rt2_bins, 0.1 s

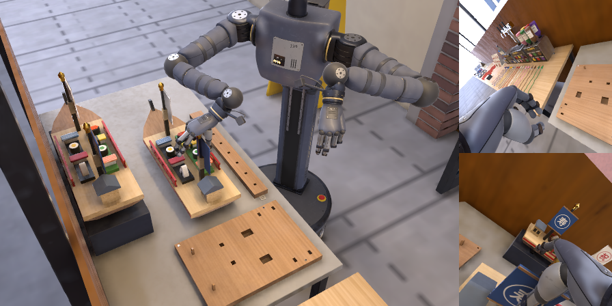R 620 -116 228, 27 -16 -95, 80 -51 31, 96, tips 15 -12 123, 24 106 124, 7 106 125, -10 40 66, -22 39 59. L 532 291 337, 9 1 -100, -93 -35 -8, 13, tips 15 -33 124, 24 -61 125, 6 -61 125, -10 -40 66, -21 -39 59. Base. Camera 1518 523 1205, -65 -36 -67, -48 88 -1

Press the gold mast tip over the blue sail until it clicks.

0 128 128 127 128 128 128 0 128 128 128 128 128 128 128 128 128 128 128 128 128 128 128 128 128 128 128 128 128 219 128 128 128 128 128 128 128 128 128 128 128 128 128 128 128 128 128 128
